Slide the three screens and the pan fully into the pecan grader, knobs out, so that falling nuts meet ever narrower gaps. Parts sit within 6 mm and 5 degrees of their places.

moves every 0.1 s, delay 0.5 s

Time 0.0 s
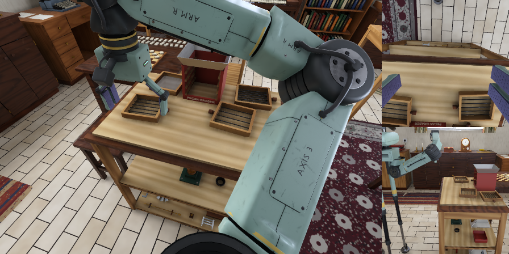C545 R467565334500600500403500526120e549533312

hold
B505500499
B516502497
B532503494
B546505492
B555505491
B559506490
B557505490
B549505491
B537504493
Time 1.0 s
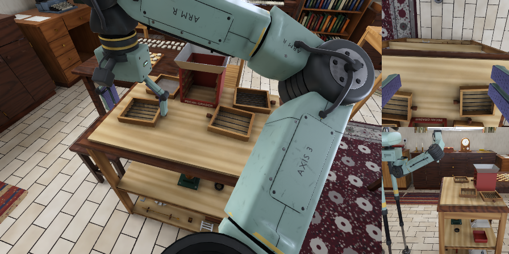C545 R467565334500600500403500526120e549533310

B522502496
hold
hold
hold
hold
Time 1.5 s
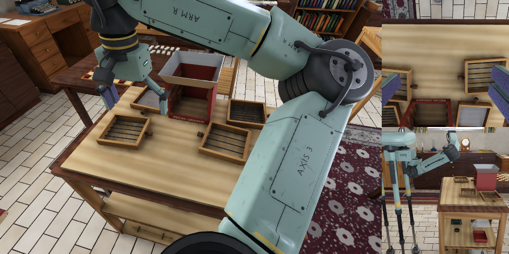C546 R467565334500600500403500526120e549533311

hold
hold
hold
R498500504500503500460
R496501510500508500460
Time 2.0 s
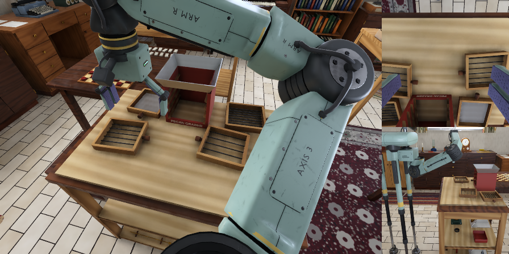C545 R467565334500600500403500526120e549533312

R492505519500515500460
R489510527500521500460
R485517534500526500460
R484523537500529500460
R484528538501530500465e482510516
R485531536501529500500e483519519
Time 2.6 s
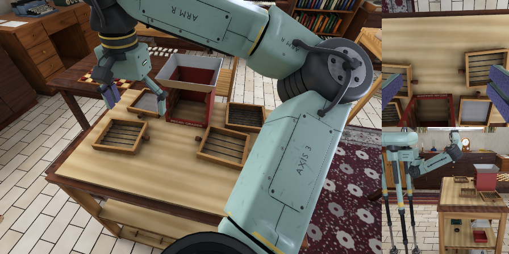C545 R466565336500600500405500530113e548533312

R484535536501529501500e482520519
R484536536501528501500
R485536536501528500500
R486535536501528500500
R488534537501529500500
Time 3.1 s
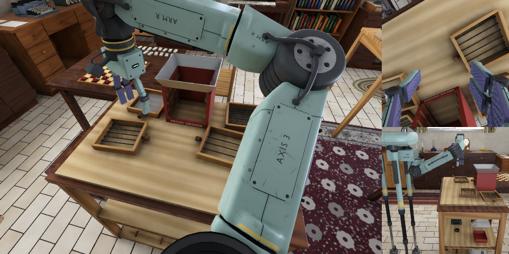C545 R459574352501600499427501569069e540533317

R489532538501529501500
R490526537501529501500
R491522536501528500500
R493515532501525500500
R495509525501519500500
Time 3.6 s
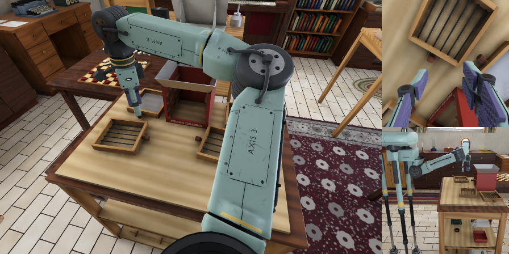C545 R452592371501600499470501595052e529541326

R497503518501514500500
R498501511501508500500
R499501505501504500500
hold
hold
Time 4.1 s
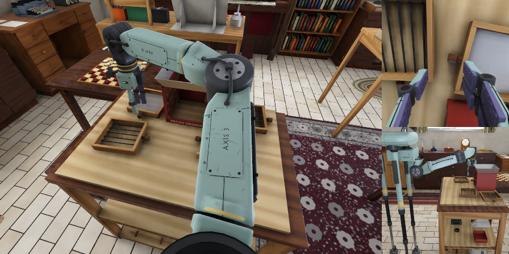C545 R448605389500600499518501598052e517548332

hold
R501505499
R501512497
R502520497500499500500
R501524498
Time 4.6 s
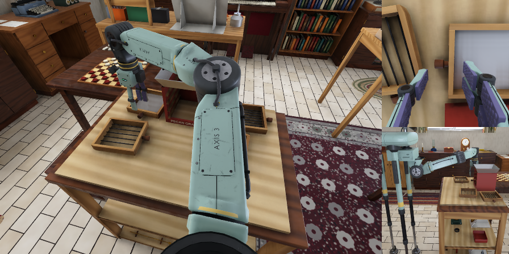C545 R447606394500600500532500595052e512549333

R501522499
R500518499500500500460
R500511500500500500460
R500506500500500500460
R500502500500500501460
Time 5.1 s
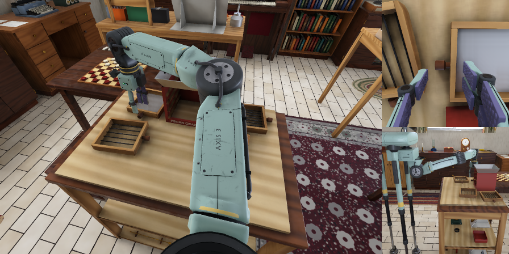C545 R447610393500600500532500595052e514551333

R500501500500500500462
hold
hold
R500494499
R499486496500499500500
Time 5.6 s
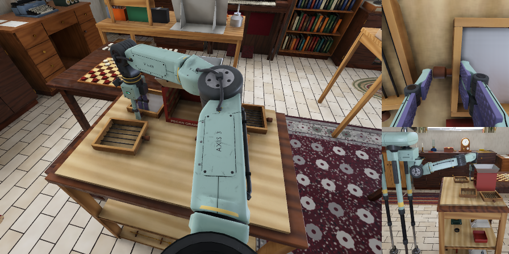C545 R447618393500600500531500595038e515554334

R498476488501497500500
R496473477501495500500
R494480463501492500500
R494491451500490500500
R494498440500489500500
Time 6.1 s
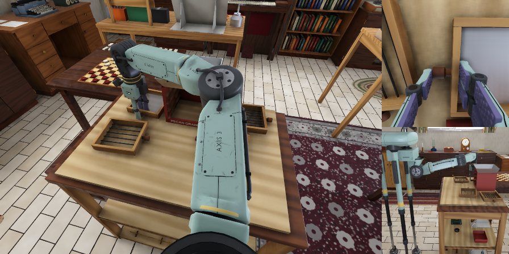C545 R447618393500600500531500595037e515554334

R497499436500489501500
R500499433500490501500
R505500433499492501500e527500491
R516499437499495501500e533508490
R529500442500499502500e541507484
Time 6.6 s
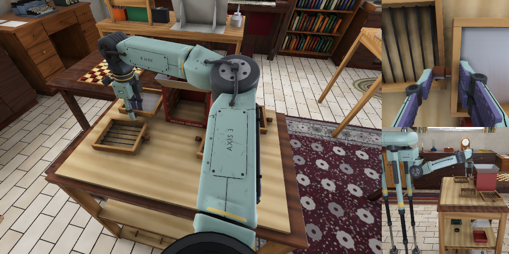C545 R445608379500600501521499598037e522547330

R544499452500504502500
R554500463500508501500
R558502480499510500500
R556505494499510500500
R549505507500509500500
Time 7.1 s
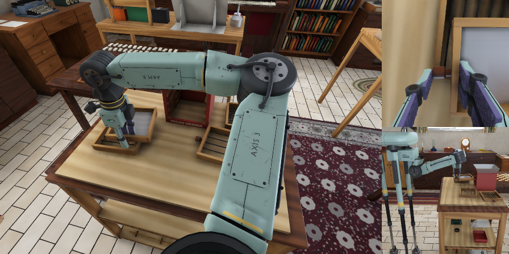C545 R446608346498600501505499600037e536545325

R537504514500507500500
R523502515500504499500
R511501512
R504499507
R501499503
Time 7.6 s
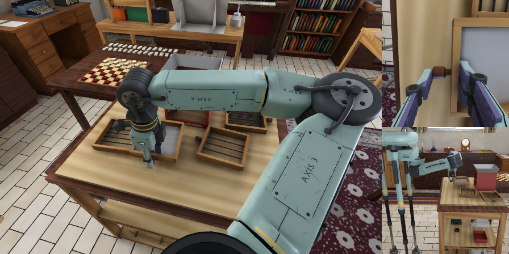C545 R472609330496600502518499598037e562546307

hold
R500500500501501500500
hold
R500499500501500500500
hold
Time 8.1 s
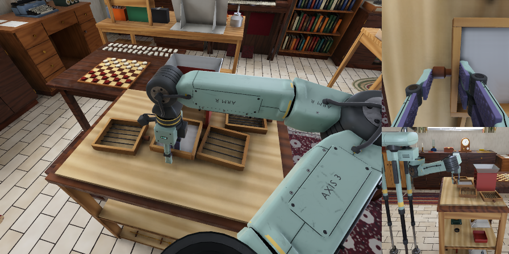C545 R483610335496600502524499597037e569549301

R501499500499501497500
R502500500497502494500
R502500504
R502500508
R504499514
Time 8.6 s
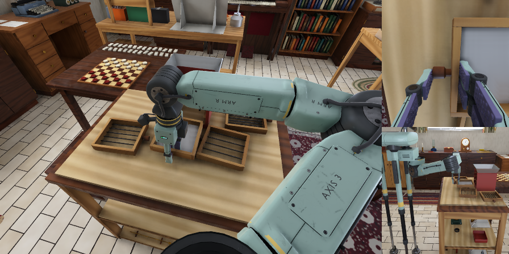C545 R483610335497600502524499597037e569548301

R505499519
R506499525
R506500528
R508500532
R508500532
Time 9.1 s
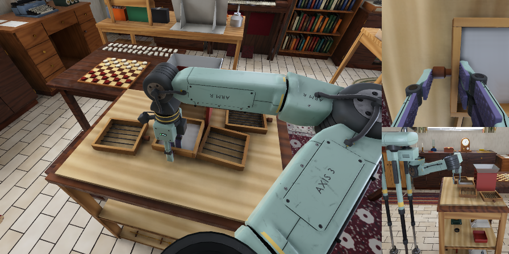C545 R484611337502600499526501597037e566547303

R508500533
R507501529
R506501523
R505500517
R503500511
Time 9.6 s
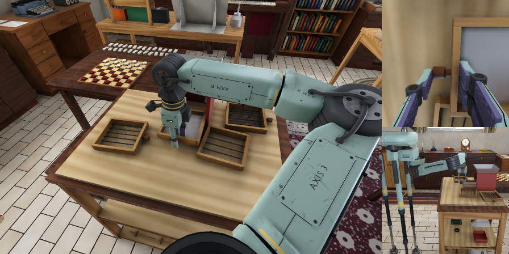C545 R488610351501600499526500597037e565548305

R502500507500500499514
hold
hold
R500500500
R500499500
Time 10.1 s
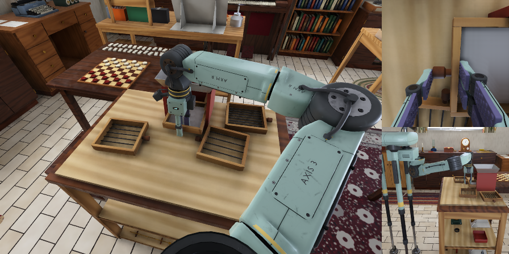C545 R491610363501600500526500597037e562550309

R500492501501500500500
R499485500502500500500
R498484495504500499500
R496487488505499499500
R494493478506500500500
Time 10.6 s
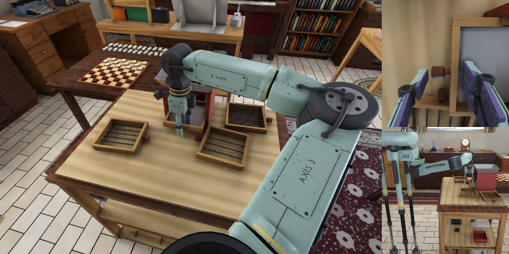C545 R491610364502600500526500597052e562550310

R492498470505500500500
R491505467503500500500
R492510471
R496517483
R499520497
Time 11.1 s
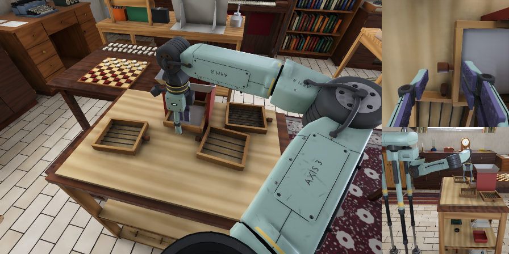C545 R490604361503600506525494597052e562546307

R503516512
R506507524
R507502530
R507501529
R506500524
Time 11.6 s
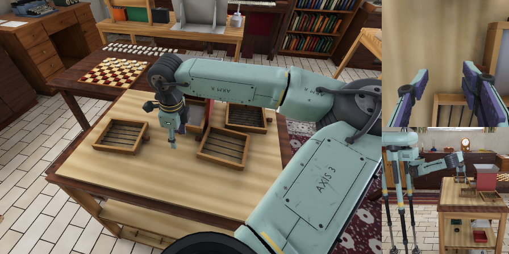C545 R486609349503599510525489596052e566545303

R505500517
R503500510
R501500506
hold
hold
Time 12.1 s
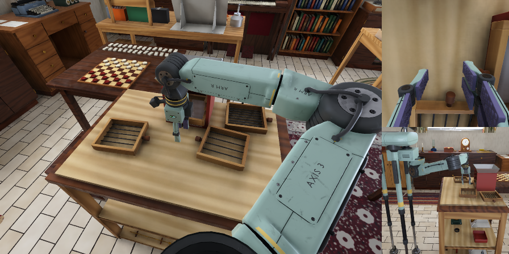C545 R489612359503600509525491596051e564548306

hold
R500495497501499500500
R502491492500498500500
R510490482500493500500
R521493475499487500500e523505476
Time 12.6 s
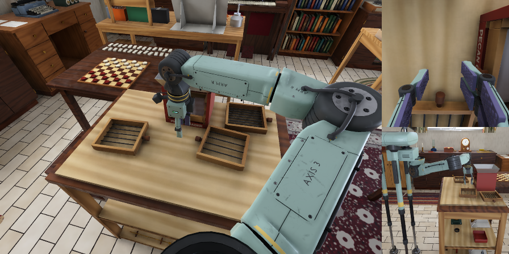C545 R490612364503600509525491596051e563549308

R534496473499481500500
R542498477498477500500
R547499485498475500500
R550499493498474500500
R550498504498474500500
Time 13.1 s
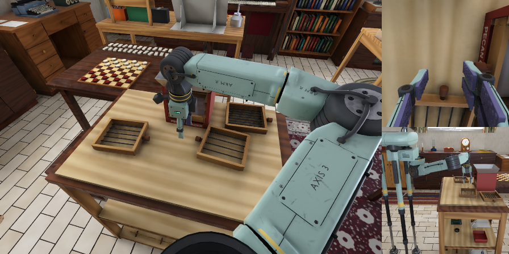C545 R493609360502600510519490598052e565548305

R550498512497474499500
R547498519498475498500
R548498523498475498500
R546498526498476498500
R546498528499476498500
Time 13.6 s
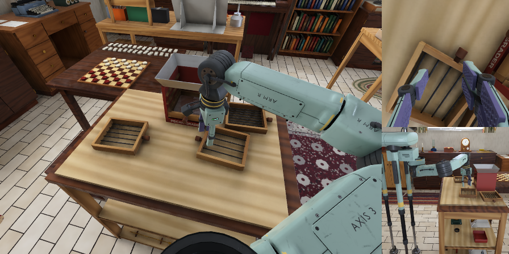C545 R515607351498600508478492597052e580554286

R544498528499476498500
R545498528499476498500
R545498527500476498500
R545498528500475498500
R542498526500476498500
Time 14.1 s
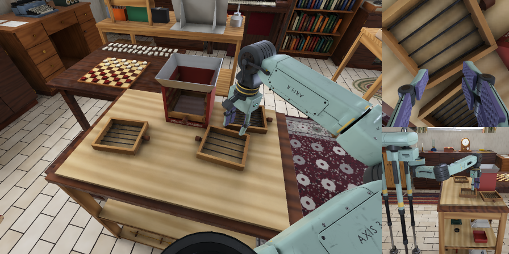C545 R540606362497600502438497578052e584559281

R539499525501478498500
R533499520501482498500
R525499516501486498500
R516499512501491499500
R510500508501494499500
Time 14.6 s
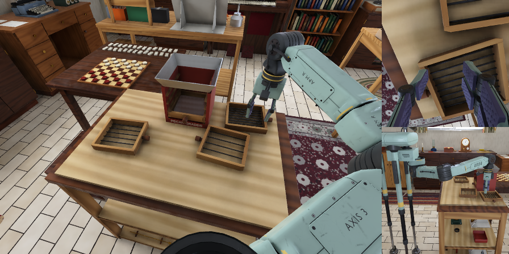C545 R561605374498600500413498549052e581560287

R505500504
hold
hold
hold
R500506500
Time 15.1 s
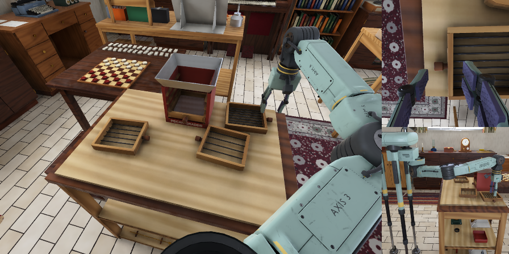C545 R577605383499600500402499521052e577560294

R499513500
R499520500
R500523500
R500523500
R500518500500500500460
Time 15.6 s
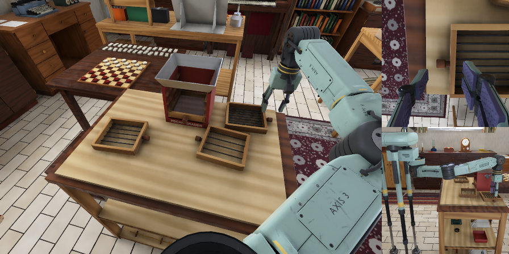C545 R578605384500600500402500520052e576560295

R500512500500500500460
R500505500500500500460
R500502500500500500460
R500500500500500500461
hold
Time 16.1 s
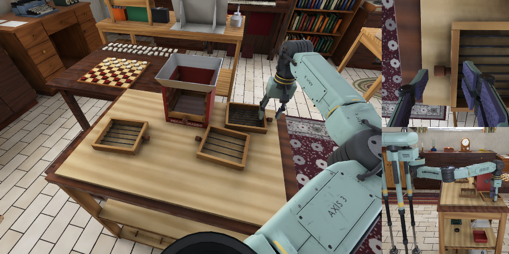C545 R577614384500600500402500520052e578564294

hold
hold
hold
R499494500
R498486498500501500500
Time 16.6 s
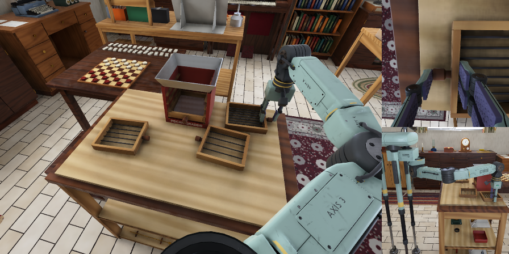C545 R577617384500600500402500520038e578566294

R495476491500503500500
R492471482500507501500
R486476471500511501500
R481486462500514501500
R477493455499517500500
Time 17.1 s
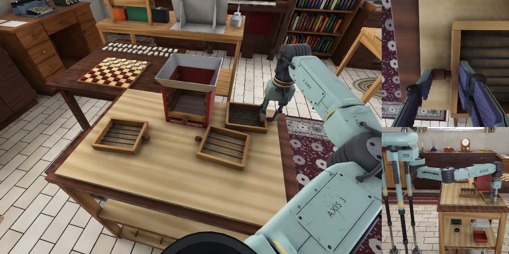C545 R577616384500600500402500520037e578566294

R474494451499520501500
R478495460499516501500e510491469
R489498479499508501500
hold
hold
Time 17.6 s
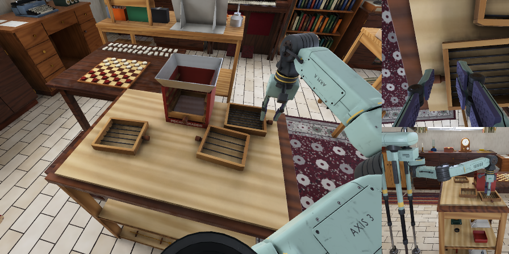C545 R570606371500600501407500536030e582560284

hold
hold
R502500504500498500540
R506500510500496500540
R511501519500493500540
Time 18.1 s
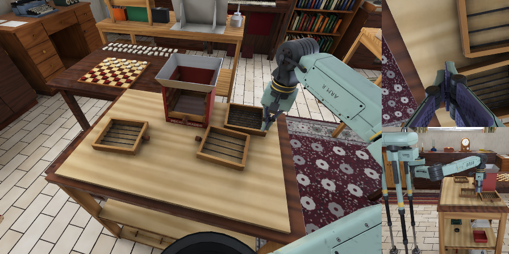C545 R563604358500600500415500552000e587557272

R515501527500490500540
R519502533500488500539
R520502534500487500500
R518502531501488499500
R514501525501490499500
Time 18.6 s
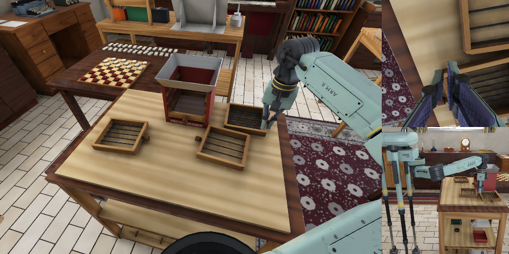C545 R565604361500600500413500549009e586558273

R509500517501494499500
R506500511501496499500
hold
hold
R500500500500500500500
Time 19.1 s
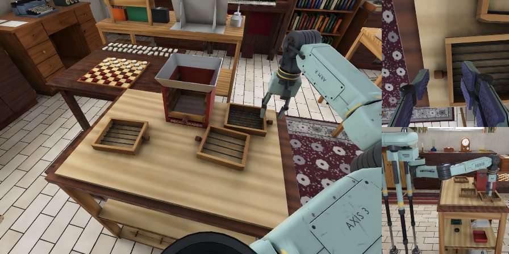C545 R574605376500600499405500530052e581559287

hold
hold
R500506500
R500512500
R500520499
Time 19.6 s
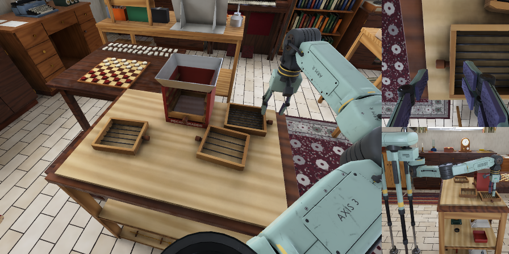C545 R576605380500600500403500525052e579559291

R500523500
R500522500
R500519500500500500460
R500511500500500500460
R500506500500500500460
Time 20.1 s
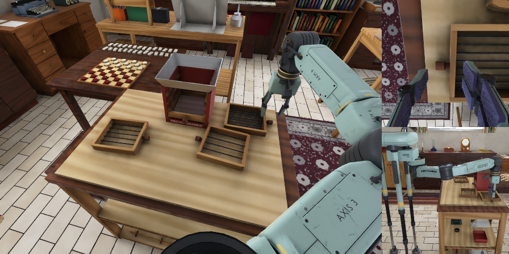C545 R576607380500600500403500526052e579560291

R500502500500500500460
R500501500500500500460
hold
hold
hold
